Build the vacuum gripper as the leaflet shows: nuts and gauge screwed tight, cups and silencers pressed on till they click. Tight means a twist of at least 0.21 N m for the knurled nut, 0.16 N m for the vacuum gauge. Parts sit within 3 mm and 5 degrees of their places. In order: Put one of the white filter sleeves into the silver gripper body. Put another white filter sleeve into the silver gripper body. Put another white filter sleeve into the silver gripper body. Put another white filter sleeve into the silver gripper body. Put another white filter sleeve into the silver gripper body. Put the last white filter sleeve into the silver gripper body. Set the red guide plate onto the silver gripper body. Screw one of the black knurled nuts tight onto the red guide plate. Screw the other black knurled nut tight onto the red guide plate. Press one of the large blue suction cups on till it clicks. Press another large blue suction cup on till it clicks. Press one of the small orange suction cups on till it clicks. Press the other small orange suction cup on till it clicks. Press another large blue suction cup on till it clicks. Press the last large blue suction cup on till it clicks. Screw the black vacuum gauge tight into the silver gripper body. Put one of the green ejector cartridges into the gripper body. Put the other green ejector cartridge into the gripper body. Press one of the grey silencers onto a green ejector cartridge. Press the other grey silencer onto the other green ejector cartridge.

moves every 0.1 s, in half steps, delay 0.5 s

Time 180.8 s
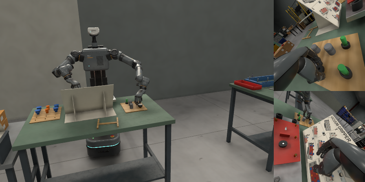C517 R357626676500600500593500463031t517523623i526571625m506571624r487540567e288594757 L492664699500600500553500585024t517473624i525434625m506433625r487459566e490589800

Lr500500497
Li500504499
L500496500
L498476501r500499498
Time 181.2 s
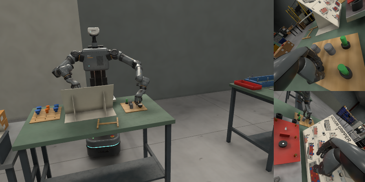C517 R357626676500600500593500463031t517523623i526571625m506571624r487540567e288594757 L492664699500600500553500585021t517471623i525434624m506433624r487459563e490589800

L494454500500498500500
L472438504500490500500
L447434511500482500500r500499498
R499498502 L420446517502474499500
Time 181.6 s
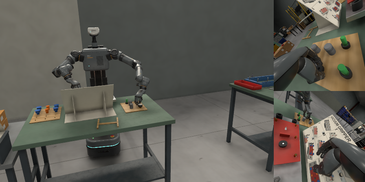C517 R357626676500600500593500463031t517523623i526571625m506571624r487540567e288594757 L492664699500600500553500585021t517471623i525434624m506433624r487459560e490589800

L402462520502468499500
L393476520501464502500
L391480519499464502500
L395480518499464502500
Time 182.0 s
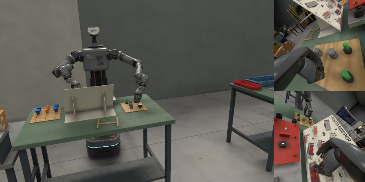C517 R357626676500600500593500463031t517523623i526571625m506571624r487540567e288594757 L490656699500600500550500587021t517471623i525434624m506433624r487458558e493586804

L393480518501464502500
L393480518500462500500
L395478518500462500500e469544465
L393478518500464500500
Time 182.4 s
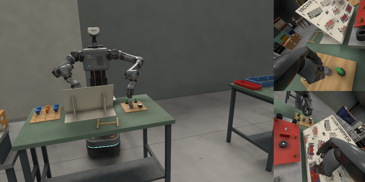C517 R357626676500600500593500463031t517523623i526571625m506571624r487540567e288594757 L470646703501600501529499596021t517471623i525434624m506433624r486458556e497581811

L393478518500464500500
L395482520500464500500
L393486520500464500500
L399494519502466499500e423536437
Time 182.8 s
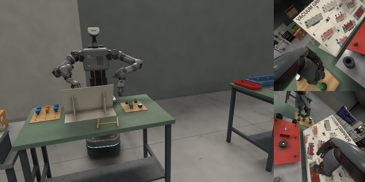C517 R357626676500600500593500463031t517523623i526571625m506571624r487540567e288594757 L444641707500600500499500600021t517471623i525434624m506433624r486458556e491592807

R500500500 L411500515502470499500e426526444
L423502514500474500500e431522455
L437504512500478500500
L455508509500486500500
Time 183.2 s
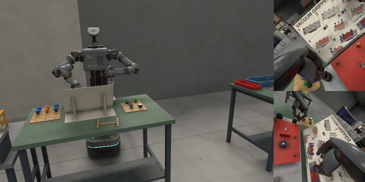C517 R357626676500600500593500463031t517523623i526571625m506571624r487540567e288594757 L424637710500600500475500597021t517471623i525434624m506433624r486458556e482600798

L471512506502490499500
L484510503
Lt500490497
hold
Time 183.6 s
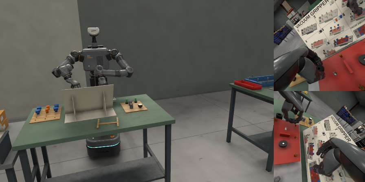C517 R357626676500600500593500463031t517523623i526571625m506571624r487540567e288594757 L402636714500600500451500587021t517471623i525434624m506433624r486458556e463608785

hold
hold
hold
L498502501
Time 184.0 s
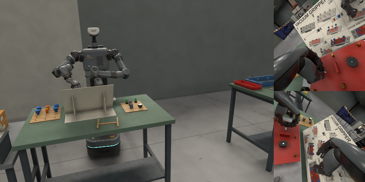C517 R357626676500600500593500463031t517523623i526571625m506571624r487540567e288594757 L397638715500600501445500584021t517471623i525434624m506433624r486458556e459609783

L496504501
L498506501
L500508500
L500510500
L500510500
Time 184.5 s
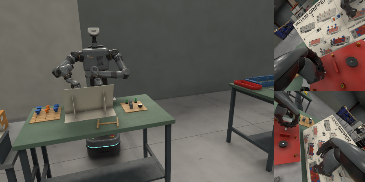C517 R357626676500600500593500463031t517523623i526571625m506571624r487540567e288594757 L397638715500600501446500584021t517471623i525434624m506433624r486458556e459609783

L500510500
L500510500
L500512500
L500510500
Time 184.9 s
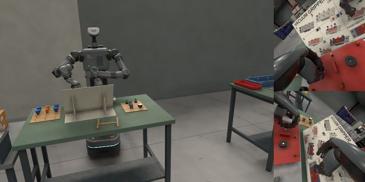C517 R357626676500600500593500463031t517523623i526571625m506571624r487540567e288594757 L396640715500600501446500584021t517471623i525434624m506433624r486458556e458610783

L501506502
hold
L500504500501500502500
hold
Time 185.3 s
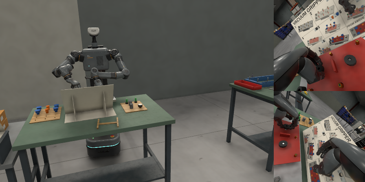C517 R357626676500600500593500463031t517523623i526571625m506571624r487540567e288594757 L396642715500600501446500584021t517471623i525434624m506433624r486458556e458610784

L500500500500500500500
hold
hold
hold
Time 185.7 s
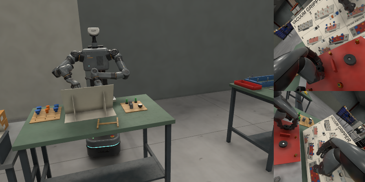C517 R357626676500600500593500463031t517523623i526571625m506571624r487540567e288594757 L396643715500600500445500584021t517472623i525435624m506434624r486458556e458611784

hold
hold
L501500502500506500500
L501500502500538500500
L502500499500568500500
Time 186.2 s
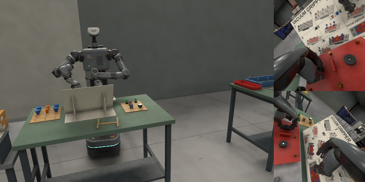C517 R357626676500600500593500463031t517523623i526571625m506571624r487540567e288594757 L396643715500600500445500584021t517472623i525435624m506434624r486458556e458611784

L502500501500552500500
hold
L499500498
hold
L498500501t500492498i500503499m500505498
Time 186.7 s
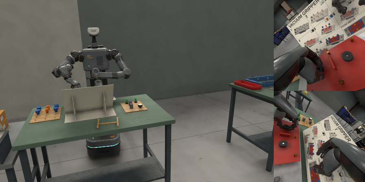C517 R357626676500600500593500463031t517523623i526571625m506571624r487540567e288594757 L396643715500600500469500595021t517472623i525435624m506434624r486458556e465608787

L490500507t500497500i500501500m500502500
L477500515501500502500t500501500i500499500m500499500
L465500516t501502500i500499500
L463500511t501504500i500498500m500502499
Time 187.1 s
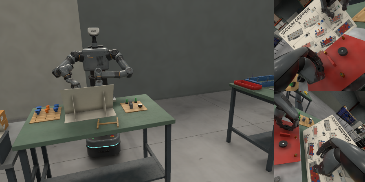C517 R357626676500600500593500463031t517523623i526571625m506571624r487540567e288594757 L396643715500600500477500597021t517472623i525435624m506434624r486458556e467607787

L488500481t500503500i500498500e491492484
R497498503 L517500458t500502500m500507498e504482486
R502500499 L531500470t500502500r500501502
R504500499 L529500498i500499500m500500499r500501505
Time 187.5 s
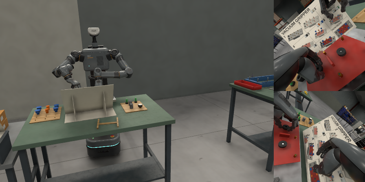C517 R358626676500600500593500463031t517523623i526571625m506571624r487540567e288594757 L394643716500600500477500597026t517471623i525434624m506425626r486458556e465608787

L526500509t498501500m500499500r500501505
L527500509t495500500r500501504
R504500501 L534502501t494498500
L535502498t493495499
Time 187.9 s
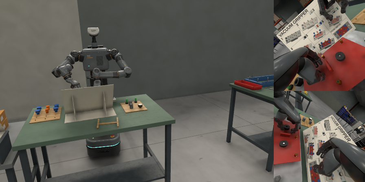C517 R357626676500600500593500462031t517523623i526571625m506571624r487540567e288594757 L393643711500600500477500597027t518474623i525432624m506431624r486458556e464606784

L524502524
L506500550t497492499
R496500501 L487500535t501497500i500499500r500500502
L472500504t502500500r500500503
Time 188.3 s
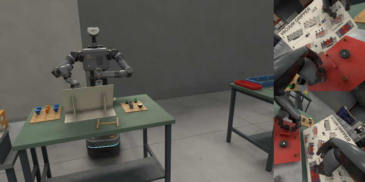C517 R357626676500600500593500462031t517523623i526571625m506571624r487540567e288594757 L397643713499600500477499597034t520481624i526431624m506430624r487459562e468606787

L458500491i500504500e473502472
R496500499 L448500492t502502500i499507499
L449500498500502500500i499509499
L459500501i499506499
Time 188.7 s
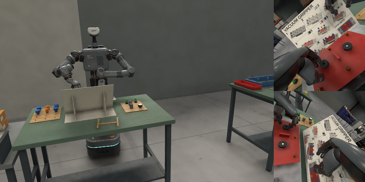C517 R358626676500600500593500463031t517523623i526571625m506571624r487540567e288594757 L401643719500600500477500597030t514475623i526426625m506430624r487460562e472607792

L488500481i500501500m500508499
L519500457i500498500m500508498
R504500499 L530500468m500504499
L528500496m500499500r500500501
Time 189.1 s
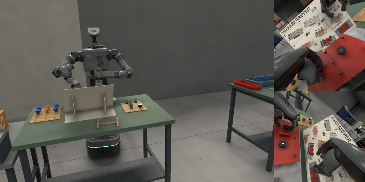C517 R358626676500600500593500463031t517523623i526571625m506571624r487540567e288594757 L394643717500600500476500597033t516476623i526429625m506425625r487460565e467607788

L526500509
L529500508t496498500
R504498501 L534500501t495496500e524490510
L530502497t495494499
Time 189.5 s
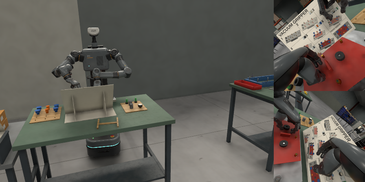C517 R357626676500600500593500462031t517523623i526571625m506571624r487540567e288594757 L394643711499600500478500597030t518478623i526431624m506432624r487459565e465607785

L521502523t496492499
R499502498 L506500550t498491499
R496500501 L486500537t501497500
L472498504t502501500
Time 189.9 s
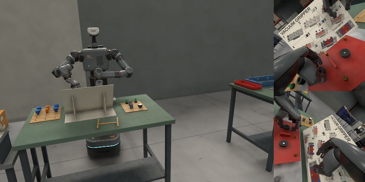C517 R357626676500600500593500462031t517523623i526571625m506571624r487540567e288594757 L398643713499600500477500597035t519482624i526430624m506430624r487459566e468607787

L458500491
R496500499 L447502490i499507499
R494500502 L449500498i499508499
L459500501e475500480
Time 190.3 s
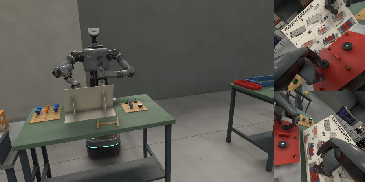C517 R358626676500600500593500463031t517523623i526571625m506571624r487540567e288594757 L402643719499600500477500597030t514474623i526427625m506430624r487459566e472607792

L490500478i500500501m500508498e491490484
L520500455m500509498
R504500499 L531500470m500504499r500500501
L526500497i500499500m500500501
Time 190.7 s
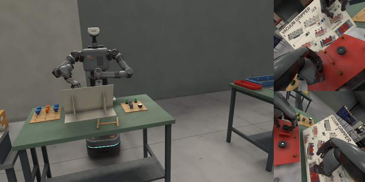C517 R358626676500600500593500463031t517523623i526571625m506571624r487540567e288594757 L394643717500600500476500597033t516476623i526429624m506425625r487459566e467608788

L526500509m500498501
L529500508
R504500501 L534500501t496496500
L532500497
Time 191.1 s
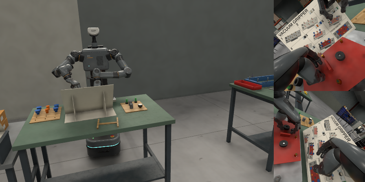C517 R357626676500600500593500462031t517523623i526571625m506571624r487540567e288594757 L394643711499600500478500597030t518478624i526430625m506432624r487459566e465607785

L521502523t496492499
L504502551t498491499e522502525
R496498501 L486500537t500497499
L474498503t502501500
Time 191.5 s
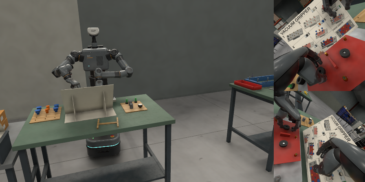C517 R357626676500600500593500462031t517523623i526571625m506571624r487540567e288594757 L398643713499600500477500597035t519481624i526430625m506430625r487459567e468607787

L460500491i500505499
R496502499 L448500492i499507499
L449500498i499508498
R497498503 L456500500i499507499
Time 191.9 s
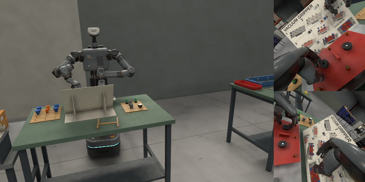C517 R358626676500600500593500463031t517523623i526571625m506571624r487540567e288594757 L402643719499600500477500597030t515475623i526426625m506430625r487459567e472606792

L488500479i500501500m500508498
R501498502 L519500457i500498501m500509498
R504500499 L531500470m500504499
L528500496m500499500
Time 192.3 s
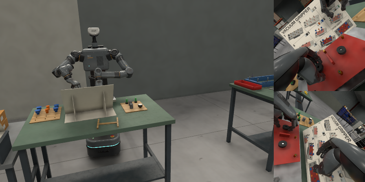C517 R358626676500600500593500463031t517523623i526571625m506571624r487540567e288594757 L395643717500600500476500597033t517476623i526429625m506425626r487459567e467608788

L526500509
R502498501 L529500508t496498500e524492512
L533500499t495496499
L532500497t495494499
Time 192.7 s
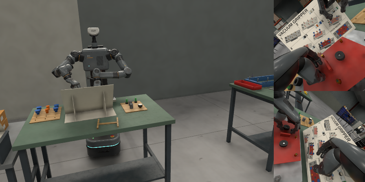C517 R357626676500600500593500462031t517523623i526571625m506571624r487540567e288594757 L393644711500600500477500597029t517477624i526431625m506431624r487459567e464607785

L521502523t496492499
R500502500 L504502551t499492499
R497500503 L486500537t501497500
L472498504t502501500
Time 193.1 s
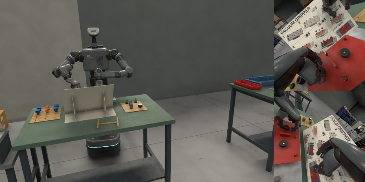C517 R357626676500600500593500462031t517523623i526571625m506571624r487540567e288594757 L399643713499600500478500597036t518482624i526430625m506430624r487459567e469606788

L460500491
R496500499 L447500490i499507498
L449500498i499508498e468502474
L459498501i499506499
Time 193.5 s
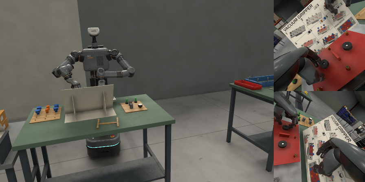C517 R358626676500600500593500463031t517523623i526571625m506571624r487540567e288594757 L401644719500600500477500597031t515474623i526426626m506430624r487459567e472607792

L490500478i500500501m500508498
L520500455m500509498
R504500499 L530500468m500504499
L524500497m500500501
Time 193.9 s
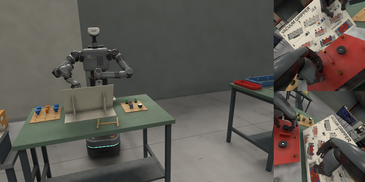C517 R357626676500600500593500463031t517523623i526571625m506571624r487540567e288594757 L393644717500600500477500597033t517476623i526430624m506423626r487459567e465608787

L517500508i500499500m500498501
L512500505
R504500501 Lt496497500
Lt496496500
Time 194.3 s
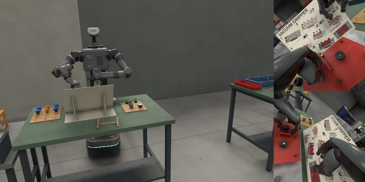C517 R357626676500600500593500462031t517523623i526571625m506571624r487540567e288594757 L394644711499600500478500597031t518478624i526431625m506432624r487459567e465607785

Lt495495499
R500500500 L510502499
R498500501 L517502501t496493499
L527500499t496492499
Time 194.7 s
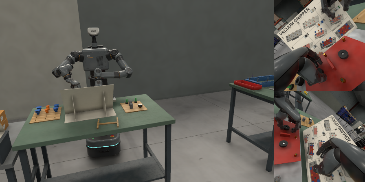C517 R357626676500600500593500462031t517523623i526571625m506571624r487540567e288594757 L396644712499600500477500597034t519480624i526430625m506430625r487459567e466607786

L531500493t496491499
L526502505t497489498
L515502537t500489498e526498524
L498500551t502493498
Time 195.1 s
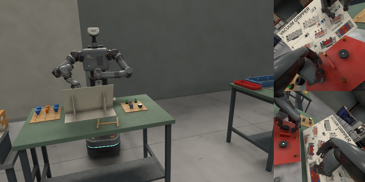C517 R357626676500600500593500463031t517523623i526571625m506571624r487540567e288594757 L397644713499600500477500597035t517481624i526430625m506430625r487459567e467607787

L482500524t503502501
R498498501 L466500497t503505501
L453500489i499506499
R496500499 L450500494i499508499
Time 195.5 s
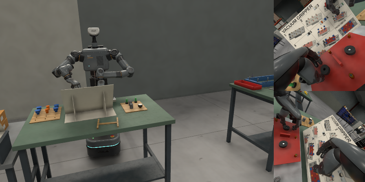C517 R358626676500600500593500463031t517523623i526571625m506571624r487540567e288594757 L402644714499600500477500597028t513474623i526430625m506430625r487459567e470607790

L454500501t500502500i499508498
L471500494i500503499m500505498
L503500468i500499500m500508498
R502500501 L526498459m500507498
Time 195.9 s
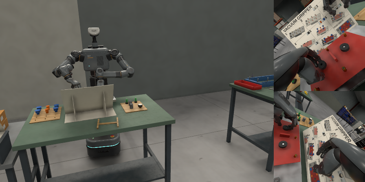C517 R358626676500600500593500463031t517523623i526571625m506571624r487540567e288594757 L397644717500600500476500597032t516475623i526425626m506429625r487459567e468608789

L530500481m500502500e519486501
L526500503m500499500e522492510
L527500509t498497500e521496515
R504498501 L530502504t496495499
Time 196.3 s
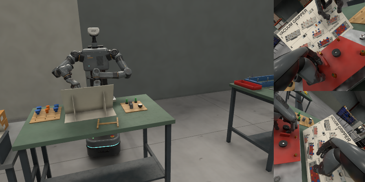C517 R357626676500600500593500463031t517523623i526571625m506571624r487540567e288594757 L391644715500600500477500597030t517476623i525432624m506428625r487459567e464609786

L532502497
L529502506t496492499
L517502537t498490499
R498500499 L495500549
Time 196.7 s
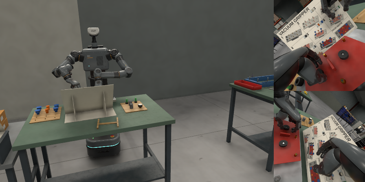C517 R357626676500600500593500462031t517523623i526571625m506571624r487540567e288594757 L396644712499600500478500597034t520481624i526430625m506431624r487459567e466607786

R497498503 L479500523t501500500
L468500497
R496502501 L454500491t501503500i499506499
L448500494t501502500i499508499
